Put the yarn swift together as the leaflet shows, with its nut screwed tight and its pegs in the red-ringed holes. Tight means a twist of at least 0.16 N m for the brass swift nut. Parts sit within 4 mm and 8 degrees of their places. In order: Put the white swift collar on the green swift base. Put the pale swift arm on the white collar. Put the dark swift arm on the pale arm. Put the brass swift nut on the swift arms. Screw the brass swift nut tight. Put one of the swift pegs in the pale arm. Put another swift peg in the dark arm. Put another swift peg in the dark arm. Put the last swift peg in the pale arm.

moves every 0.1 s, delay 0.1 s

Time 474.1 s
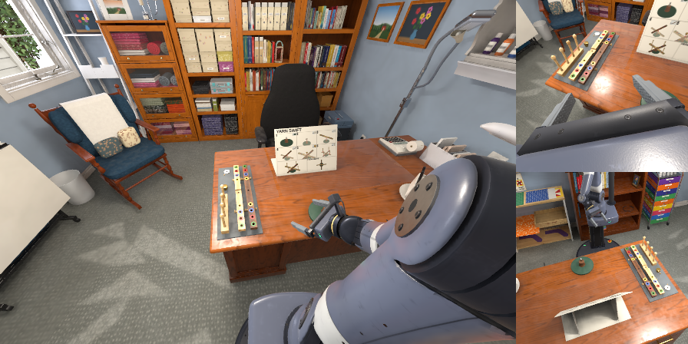C542 R541631339453556568573481566110e541528262

hold
B505501500
B518503500
B534506500
B544509500
B547509500
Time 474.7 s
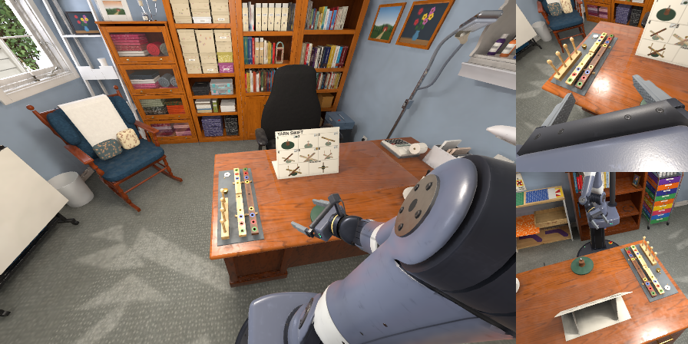C541 R541631339453556568573481566110e541528260

B539508500
B527505500
hold
hold
hold
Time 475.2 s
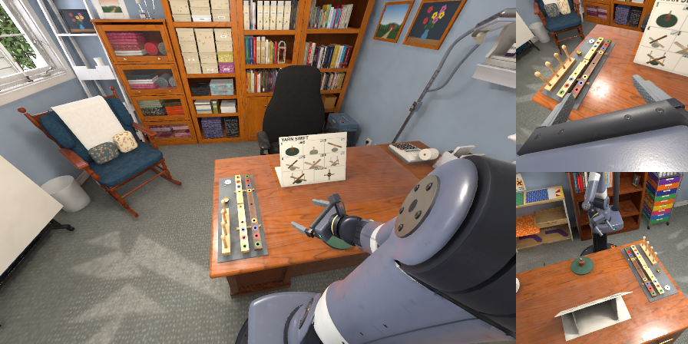C542 R541631338453556568573481566110e541528262

hold
hold
hold
hold
R493502507499498500500
R483505517498497500500
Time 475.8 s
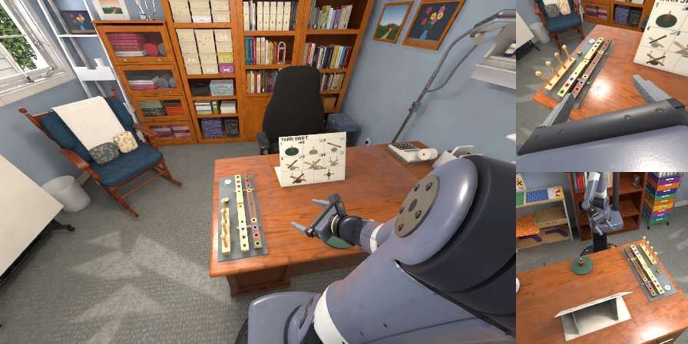C542 R541631339453556568573481566110e541528262

R473508528497495499500
R466510536497494499500
R461511541497495500500
R458512544496495499500
R458512544496496499500
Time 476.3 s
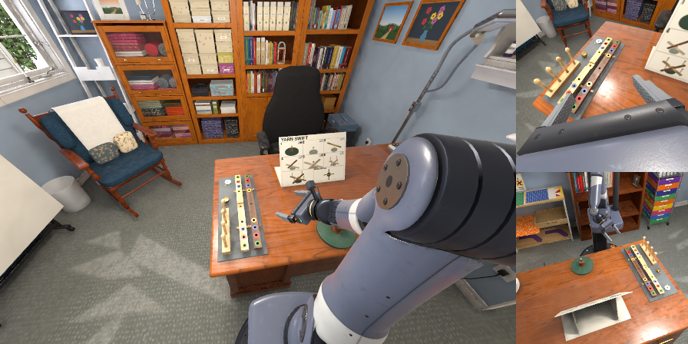C542 R526636355448560560566484573110e543529276

R458512545496498499487
R458513545496499499500
R458514545496500499479
R459515544496501499500
R459517545496501499486
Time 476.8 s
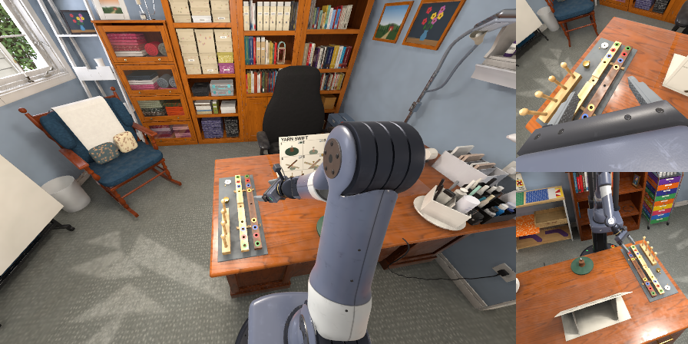C542 R504644379447566553563489577090e536537298

R460518544496502499500
R460519544496502499487
R461521544496503499500
R461523544496504499487
R462526543497504499500
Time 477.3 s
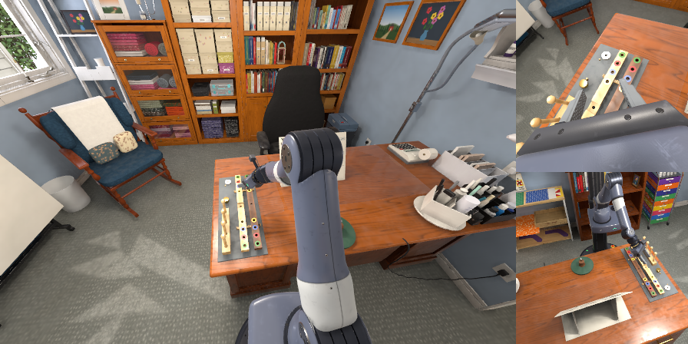C542 R482655403450572548565494576065e524551317

R463528541497504500488
R465530540496504500500
R466532538496505499500
R472530532497505499500
R478526526498504500500
